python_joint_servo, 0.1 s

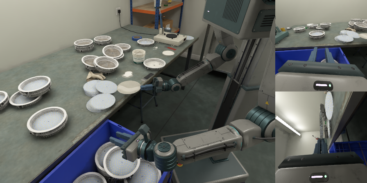R joints -26 -8 86 -9 33 -89, 423 -171 817, 100 2 4, 4 1 -100, 1. L joints 3 15 81 93 -46 86, 613 229 885, 70 -68 -22, -71 -69 -14, 26. Torso joints 881. Camera 607 657 1412, -15 -79 -59, -98 19 -1
right.servo_j([-0.447, -0.141, 1.493, -0.161, 0.570, -1.553])
right.gripper.move(0.001)
left.servo_j([0.051, 0.269, 1.418, 1.619, -0.806, 1.505])
left.gripper.move(0.026)
torso.move(0.881)

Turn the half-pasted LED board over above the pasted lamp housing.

right.servo_j([-0.421, -0.120, 1.500, -0.509, 0.594, -1.235])
right.gripper.move(0.000)
left.servo_j([0.053, 0.222, 1.355, 1.762, -0.881, 1.151])
